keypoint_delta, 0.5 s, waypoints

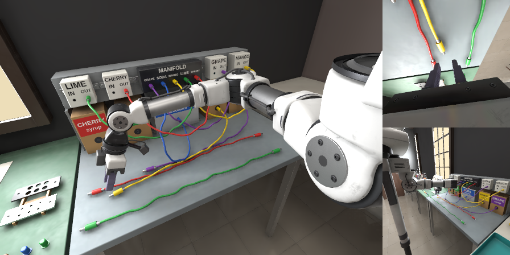R -282 429 372, -35 92 -21, 50 -1 -87, 29. Base. Camera 499, -3 54 84, 100 5 0

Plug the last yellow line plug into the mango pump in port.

R536570531453465466456465468 B500500500
